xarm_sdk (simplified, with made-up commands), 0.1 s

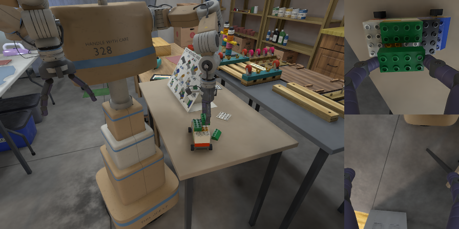R 319 -261 306, 0 0 -100, 0 100 0, 126, tips 0 -74 146, 0 74 147. L 460 206 143, 0 0 -100, -83 55 0, 57, tips 0 37 146, 0 -36 146. Base. Camera 953 -291 604, -70 46 -54, 57 82 -3
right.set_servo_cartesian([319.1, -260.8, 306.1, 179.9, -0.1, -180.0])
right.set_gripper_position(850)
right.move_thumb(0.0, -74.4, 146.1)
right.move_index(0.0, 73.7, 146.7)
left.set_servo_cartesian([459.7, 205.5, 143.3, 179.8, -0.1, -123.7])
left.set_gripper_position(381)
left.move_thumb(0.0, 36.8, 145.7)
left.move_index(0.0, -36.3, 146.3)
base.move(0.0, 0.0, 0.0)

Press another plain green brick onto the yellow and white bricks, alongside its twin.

right.set_servo_cartesian([319.1, -260.9, 306.0, 179.9, -0.1, -180.0])
right.move_index(0.0, 73.6, 146.8)
left.set_servo_cartesian([459.5, 205.9, 143.1, 180.0, -0.2, -123.7])
left.set_gripper_position(281)
left.move_thumb(0.0, 4.4, 135.9)
left.move_index(0.0, 9.8, 128.3)
